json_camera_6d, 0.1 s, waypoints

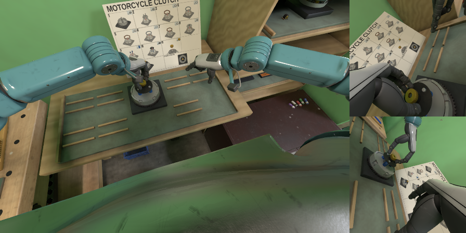R 98 -171 546, -10 17 98, -87 -49 0, 64, tips 15 -7 124, 15 100 125, 7 44 74. L -134 -139 541, 0 47 88, -27 85 -45, 34, tips 16 -22 125, 24 -71 126, 6 -71 125. Base. Camera 531, 0 -46 -89
{"right": {"position": [0.098, -0.171, 0.546], "rotation": [-0.483, 0.853, -0.197, -0.870, -0.493, -0.001], "gripper": 0.064, "thumb": [0.015, -0.007, 0.124], "index": [0.015, 0.100, 0.125], "middle": [0.007, 0.044, 0.074]}, "left": {"position": [-0.134, -0.139, 0.541], "rotation": [0.963, 0.239, -0.123, -0.269, 0.851, -0.452], "gripper": 0.034, "thumb": [0.016, -0.022, 0.125], "index": [0.024, -0.071, 0.126], "middle": [0.006, -0.071, 0.125]}, "base": [0.000, 0.000, 0.000]}

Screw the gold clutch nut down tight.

{"right": {"position": [0.098, -0.170, 0.546], "rotation": [-0.491, 0.849, -0.197, -0.866, -0.500, 0.006], "gripper": 0.064, "thumb": [0.015, -0.007, 0.124], "index": [0.015, 0.100, 0.126], "middle": [0.007, 0.043, 0.073]}, "left": {"position": [-0.133, -0.140, 0.541], "rotation": [0.915, -0.357, 0.188, 0.403, 0.810, -0.425], "gripper": 0.033, "thumb": [0.015, -0.025, 0.125], "index": [0.024, -0.069, 0.125], "middle": [0.006, -0.069, 0.125]}, "base": [0.000, 0.000, 0.000]}
